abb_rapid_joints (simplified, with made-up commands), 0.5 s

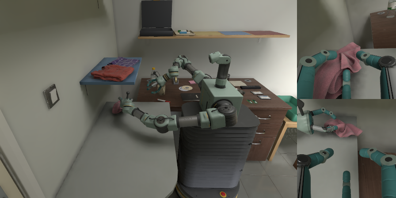R joints 125 65 -112 143 -152 86 -2, 488 -268 935, 81 4 -59, -25 -88 -40, 62, tips 0 -39 147, 34 20 146, -34 20 147. L joints 76 0 -68 45 -72 43 -145, 696 -194 857, 29 -91 -28, -90 -36 25, 47, tips 0 31 146, 27 -15 146, -28 -16 146. Torso joints 172. Base. Camera 448 1022 1543, 4 -88 -48, -100 -3 -2
T_ROB_R: MoveAbsJ [125.3,65.1,-111.8,143.4,-152.0,86.3,-1.9], v10, fine, tool0;
T_ROB_R: g_MoveTo 62.1;
T_ROB_R: Set_thumb [0.0,-38.9,146.6];
T_ROB_R: Set_index [33.6,19.6,146.4];
T_ROB_R: Set_middle [-34.1,19.8,146.9];
T_ROB_L: MoveAbsJ [75.6,-0.4,-67.7,44.9,-72.3,43.1,-144.6], v10, fine, tool0;
T_ROB_L: g_MoveTo 46.9;
T_ROB_L: Set_thumb [0.0,31.5,146.3];
T_ROB_L: Set_index [27.0,-15.4,146.5];
T_ROB_L: Set_middle [-27.6,-15.9,146.3];
Set_torso [171.5];
Set_base [0.0,0.0,0.0];

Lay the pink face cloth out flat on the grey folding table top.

T_ROB_R: g_MoveTo 62.3;
T_ROB_R: Set_thumb [0.0,-39.1,146.7];
T_ROB_R: Set_index [33.9,19.8,146.5];
T_ROB_R: Set_middle [-34.5,19.7,147.0];
T_ROB_L: MoveAbsJ [77.8,-4.3,-69.1,38.5,-72.9,45.4,-145.2], v60, fine, tool0;
T_ROB_L: g_MoveTo 47.3;
T_ROB_L: Set_thumb [0.0,31.7,146.4];
T_ROB_L: Set_index [27.3,-15.5,146.5];
T_ROB_L: Set_middle [-27.9,-16.2,146.4];
Set_base [0.2,0.0,0.0];
